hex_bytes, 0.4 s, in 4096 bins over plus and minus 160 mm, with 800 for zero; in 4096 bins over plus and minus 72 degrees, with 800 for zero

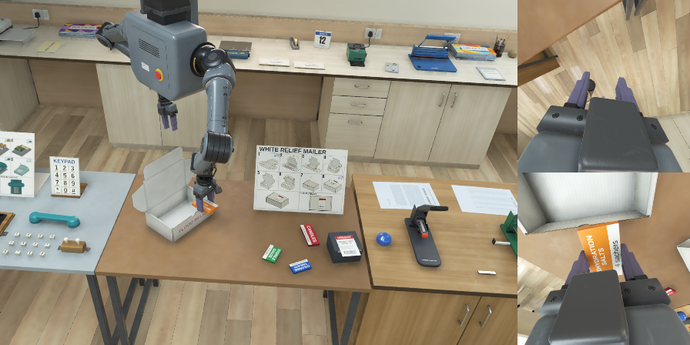R -173 1307 1524, 0 100 0, 58 0 81, 57. L -395 1240 2041, 13 97 -18, -78 21 59, 50. Base. Camera 1442, 2 59 80, 100 -4 0

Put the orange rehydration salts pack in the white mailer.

CCA5478597FE80383676E80080080080080080077F800800800
